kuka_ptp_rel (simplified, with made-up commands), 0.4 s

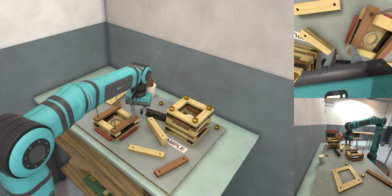R joints -19 -2 105 0 78 -18, 600 186 115, 0 0 -100, -61 79 0, 41. Base. Camera 43 -439 789, 58 59 -57, 73 -69 2

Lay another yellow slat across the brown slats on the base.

PTP_REL {A1 2.65, A2 2.06, A3 -2.54, A4 -0.04, A5 0.04, A6 -19.17}
